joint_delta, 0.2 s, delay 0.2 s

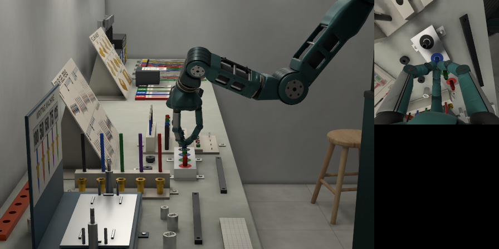R joints -74 31 82 -37 -96 -120, 276 449 78, 0 0 -100, -100 -8 0, 2, tips 0 -9 152, 9 5 152, -8 4 152. Torso joints 676. Base. Camera -1227 1226 564, 86 -45 -25, -46 -89 1

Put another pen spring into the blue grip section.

R501494506500500499498t500503499i496499498m503498498 B500500500
